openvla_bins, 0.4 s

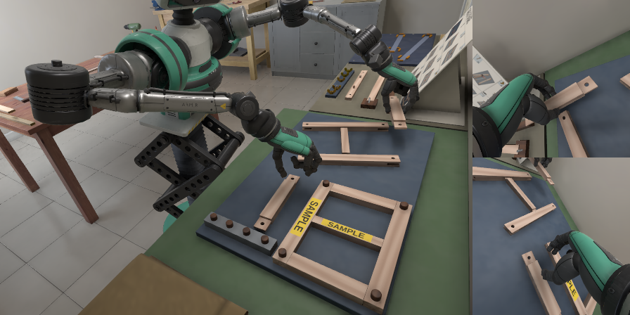R 143 32 701, 15 82 55, 99 -16 -3, 41, tips 15 18 124, 23 74 126, 7 75 126, -10 40 66, -21 39 60. L 471 -144 851, 14 82 56, -95 -4 30, 24, tips 15 -26 124, 24 -64 126, 6 -65 125, -10 -43 56, -22 -42 51. Base. Camera 519, -13 -82 -56

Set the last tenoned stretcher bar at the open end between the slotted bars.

112 142 121 137 176 162 110 128 128 128 128 128 128 128 128 128 128 128 128 128 128 128 128 128 128 128 128 128 24 128 128 128 128 128 128 128 128 128 128 128 128 128 128 128 128 128 128
